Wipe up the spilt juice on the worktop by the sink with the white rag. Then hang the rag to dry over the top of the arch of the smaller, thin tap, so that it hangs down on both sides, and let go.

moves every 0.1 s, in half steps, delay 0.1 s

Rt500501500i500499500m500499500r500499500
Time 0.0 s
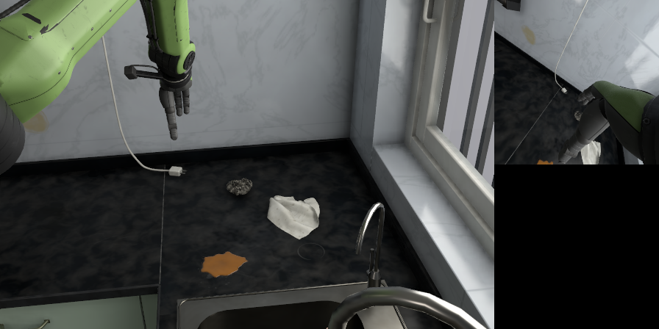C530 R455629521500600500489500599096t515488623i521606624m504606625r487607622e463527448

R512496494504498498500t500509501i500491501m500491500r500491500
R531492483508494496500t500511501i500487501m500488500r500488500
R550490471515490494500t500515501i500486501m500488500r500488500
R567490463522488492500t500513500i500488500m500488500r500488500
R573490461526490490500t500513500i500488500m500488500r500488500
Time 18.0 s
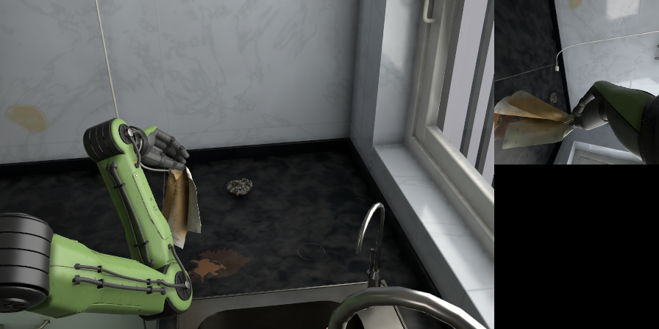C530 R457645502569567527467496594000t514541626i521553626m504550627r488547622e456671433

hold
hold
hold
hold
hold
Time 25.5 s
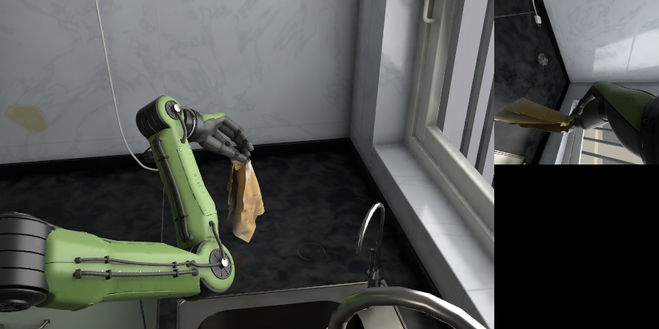C530 R491641502574567498506497600000t514539626i522550625m504549627r488547622e475657431

hold
hold
hold
hold
hold
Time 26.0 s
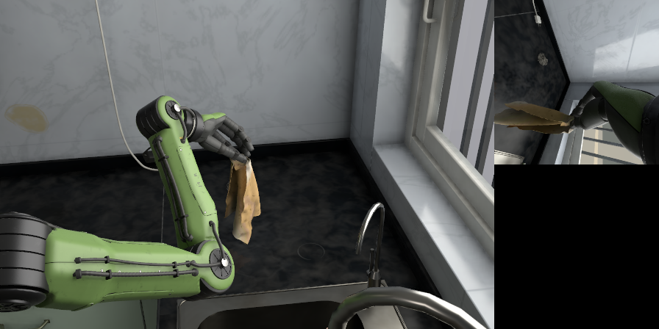C530 R491641502574567498506497600000t514539626i522550625m504549627r488547622e475657431

hold
hold
hold
hold
hold
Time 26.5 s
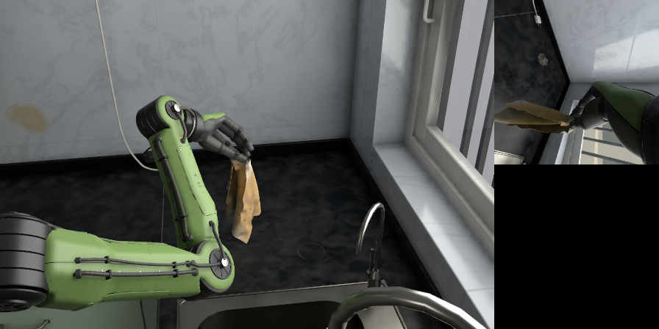C530 R491641502574567498506497600000t514539626i522550625m504549627r488547622e475657431

hold
hold
hold
hold
hold
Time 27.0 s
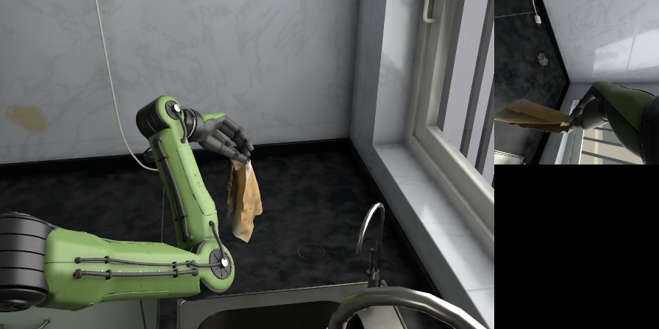C530 R491641502574567498506497600000t514539626i522550625m504549627r488547622e475657431

hold
hold
hold
hold
hold
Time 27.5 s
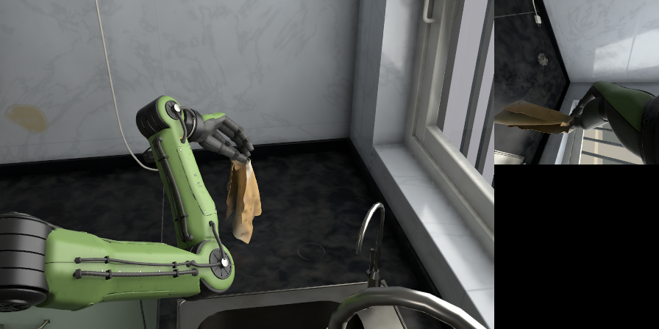C530 R491641502574567498506497600000t514539626i522550625m504549627r488547622e475657431

hold
hold
hold
hold
hold
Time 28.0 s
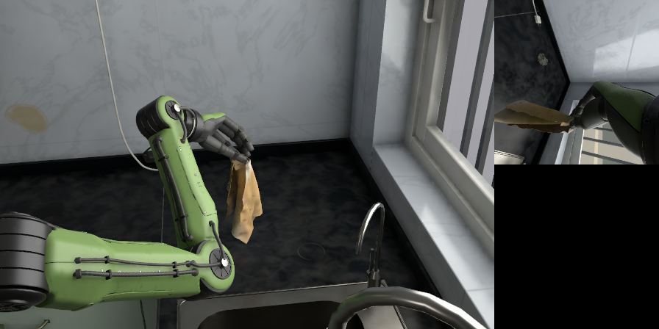C530 R491641502574567498506497600000t514539626i522550625m504549627r488547622e475657431

hold
hold
hold
hold
hold
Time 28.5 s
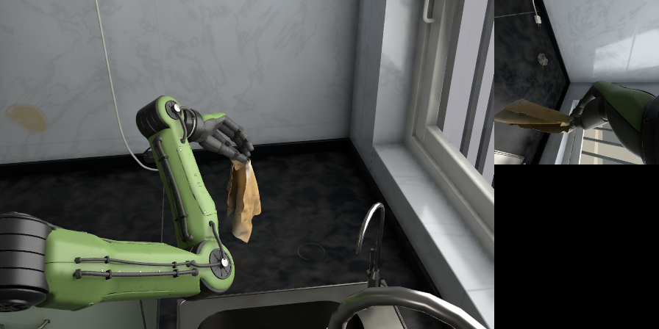C530 R491641502574567498506497600000t514539626i522550626m504549627r488547622e475657431

hold
hold
hold
hold
hold
